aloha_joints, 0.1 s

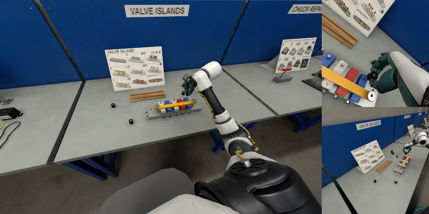R joints 24 42 114 35 -94 23, 500 -407 134, 0 0 -100, 99 -17 0, 17, tips 14 32 124, 23 63 125, 6 64 125, -10 42 56, -22 42 51. Torso joints 332. Base. Head -23 46. Camera 88 -37 571, 61 -27 -74, -39 -92 2
[0.423, 0.736, 1.983, 0.605, -1.648, 0.401, 0.18, 0.014, 0.032, 0.124, 0.023, 0.063, 0.125, 0.006, 0.064, 0.125, -0.010, 0.042, 0.056, -0.022, 0.042, 0.051, 0.332, 0.000, 0.000, 0.000, -0.402, 0.795]

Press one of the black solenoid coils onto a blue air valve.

[0.391, 0.727, 1.978, 0.587, -1.617, 0.398, 0.02, 0.015, 0.049, 0.119, 0.023, 0.055, 0.122, 0.006, 0.055, 0.121, -0.010, 0.043, 0.056, -0.021, 0.041, 0.052, 0.332, 0.000, 0.000, 0.000, -0.401, 0.795]
